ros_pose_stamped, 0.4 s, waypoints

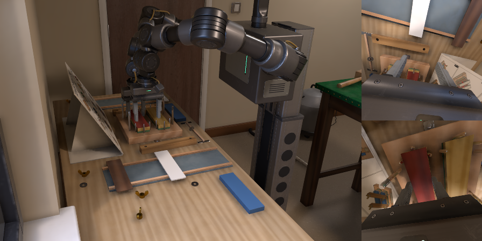R 559 -79 66, 0 0 -100, -100 -5 0, 51. L 559 140 150, 0 0 -100, 100 6 0, 74. Base. Camera 817 1257 661, -30 -86 -42, -95 32 2
right_pose: {position: {x: 0.5588, y: -0.0791, z: 0.0658}, orientation: {x: 0.724, y: -0.690, z: 0.001, w: 0.002}}
right_gripper: {position: 0.0507}
left_pose: {position: {x: 0.5593, y: 0.1396, z: 0.1497}, orientation: {x: 0.687, y: 0.727, z: 0.000, w: 0.001}}
left_gripper: {position: 0.0739}
base: {forward: 0.0000, left: 0.0000, turn_left: 0.000}

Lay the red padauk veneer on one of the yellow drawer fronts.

right_pose: {position: {x: 0.5589, y: -0.0790, z: 0.0651}, orientation: {x: 0.725, y: -0.689, z: 0.001, w: 0.002}}
right_gripper: {position: 0.0737}
